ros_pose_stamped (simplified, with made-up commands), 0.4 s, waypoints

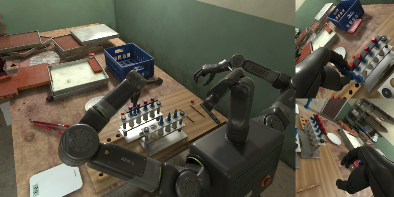R 501 -293 271, 23 25 -94, 63 70 34, 35, tips 15 21 125, 23 72 125, 6 72 125, -10 40 66, -21 39 60. L 504 147 310, 5 -1 -100, -95 30 -5, 7, tips 15 -36 124, 23 -58 125, 6 -58 124, -10 -42 56, -22 -41 51. Base. Camera -122 467 886, 66 -42 -62, -53 -85 1
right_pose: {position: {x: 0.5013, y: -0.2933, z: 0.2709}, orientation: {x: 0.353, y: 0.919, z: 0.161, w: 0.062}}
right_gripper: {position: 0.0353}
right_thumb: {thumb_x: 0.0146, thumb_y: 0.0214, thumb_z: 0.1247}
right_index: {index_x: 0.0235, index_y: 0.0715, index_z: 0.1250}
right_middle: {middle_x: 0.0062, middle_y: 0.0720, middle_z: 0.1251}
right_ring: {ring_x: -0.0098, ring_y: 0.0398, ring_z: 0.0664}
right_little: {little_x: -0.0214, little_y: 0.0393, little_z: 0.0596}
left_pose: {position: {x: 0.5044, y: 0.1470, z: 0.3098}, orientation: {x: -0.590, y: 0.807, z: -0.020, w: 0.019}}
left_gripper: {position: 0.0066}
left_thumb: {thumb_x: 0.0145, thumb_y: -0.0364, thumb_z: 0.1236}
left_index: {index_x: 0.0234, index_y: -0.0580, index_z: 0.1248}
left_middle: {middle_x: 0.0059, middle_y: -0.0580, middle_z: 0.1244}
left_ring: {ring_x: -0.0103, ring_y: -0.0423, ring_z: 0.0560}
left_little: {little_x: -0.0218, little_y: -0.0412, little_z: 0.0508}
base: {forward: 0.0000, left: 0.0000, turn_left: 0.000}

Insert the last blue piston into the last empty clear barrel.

right_pose: {position: {x: 0.5012, y: -0.2932, z: 0.2712}, orientation: {x: 0.353, y: 0.919, z: 0.161, w: 0.062}}
right_gripper: {position: 0.0355}
right_thumb: {thumb_x: 0.0145, thumb_y: 0.0215, thumb_z: 0.1248}
right_index: {index_x: 0.0235, index_y: 0.0717, index_z: 0.1251}
right_middle: {middle_x: 0.0067, middle_y: 0.0725, middle_z: 0.1252}
right_ring: {ring_x: -0.0099, ring_y: 0.0399, ring_z: 0.0666}
right_little: {little_x: -0.0211, little_y: 0.0394, little_z: 0.0593}
left_pose: {position: {x: 0.4417, y: 0.0821, z: 0.2662}, orientation: {x: -0.490, y: 0.872, z: -0.020, w: 0.014}}
left_gripper: {position: 0.0000}
left_thumb: {thumb_x: 0.0176, thumb_y: -0.0566, thumb_z: 0.1154}
left_index: {index_x: 0.0219, index_y: -0.0479, index_z: 0.1206}
left_middle: {middle_x: 0.0059, middle_y: -0.0491, middle_z: 0.1194}
left_ring: {ring_x: -0.0105, ring_y: -0.0421, ring_z: 0.0557}
left_little: {little_x: -0.0214, little_y: -0.0415, little_z: 0.0504}
base: {forward: 0.0000, left: -0.0001, turn_left: 0.000}
